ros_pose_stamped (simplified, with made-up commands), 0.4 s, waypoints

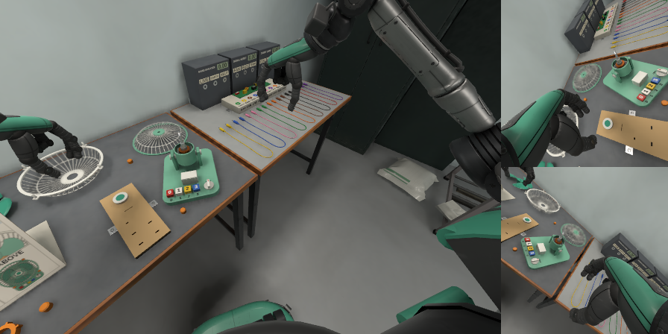R 501 -221 327, 0 0 -100, 82 58 0, 62, tips 15 8 125, 24 85 126, 7 86 126, -10 40 66, -21 39 59. L 504 270 245, 0 0 -100, -95 31 0, 42, tips 15 -18 125, 24 -75 126, 6 -75 125, -10 -40 66, -21 -40 59. Base. Camera 120 -25 531, 65 -23 -72, -30 -95 3
right_pose: {position: {x: 0.5006, y: -0.2214, z: 0.3274}, orientation: {x: 0.460, y: 0.888, z: 0.001, w: 0.002}}
right_gripper: {position: 0.0624}
right_thumb: {thumb_x: 0.0151, thumb_y: 0.0079, thumb_z: 0.1247}
right_index: {index_x: 0.0238, index_y: 0.0850, index_z: 0.1257}
right_middle: {middle_x: 0.0066, middle_y: 0.0856, middle_z: 0.1257}
right_ring: {ring_x: -0.0096, ring_y: 0.0402, ring_z: 0.0661}
right_little: {little_x: -0.0213, little_y: 0.0391, little_z: 0.0593}
left_pose: {position: {x: 0.5044, y: 0.2699, z: 0.2446}, orientation: {x: -0.589, y: 0.808, z: 0.000, w: 0.001}}
left_gripper: {position: 0.0417}
left_thumb: {thumb_x: 0.0150, thumb_y: -0.0184, thumb_z: 0.1246}
left_index: {index_x: 0.0235, index_y: -0.0750, index_z: 0.1257}
left_middle: {middle_x: 0.0063, middle_y: -0.0751, middle_z: 0.1253}
left_ring: {ring_x: -0.0101, ring_y: -0.0404, ring_z: 0.0657}
left_little: {little_x: -0.0213, little_y: -0.0396, little_z: 0.0591}
base: {forward: 0.0000, left: 0.0000, turn_left: 0.000}

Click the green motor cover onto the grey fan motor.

right_pose: {position: {x: 0.5005, y: -0.2215, z: 0.3276}, orientation: {x: 0.460, y: 0.888, z: 0.001, w: 0.003}}
right_gripper: {position: 0.0622}
right_thumb: {thumb_x: 0.0150, thumb_y: 0.0078, thumb_z: 0.1245}
right_index: {index_x: 0.0243, index_y: 0.0858, index_z: 0.1256}
right_middle: {middle_x: 0.0066, middle_y: 0.0857, middle_z: 0.1257}
right_ring: {ring_x: -0.0096, ring_y: 0.0407, ring_z: 0.0659}
right_little: {little_x: -0.0211, little_y: 0.0395, little_z: 0.0589}
left_pose: {position: {x: 0.4463, y: 0.3589, z: 0.2463}, orientation: {x: -0.649, y: 0.761, z: 0.003, w: -0.002}}
left_gripper: {position: 0.0419}
left_thumb: {thumb_x: 0.0152, thumb_y: -0.0181, thumb_z: 0.1246}
left_middle: {middle_x: 0.0062, middle_y: -0.0751, middle_z: 0.1253}
left_ring: {ring_x: -0.0101, ring_y: -0.0403, ring_z: 0.0656}
left_little: {little_x: -0.0210, little_y: -0.0397, little_z: 0.0592}
base: {forward: 0.0002, left: 0.0001, turn_left: 0.000}
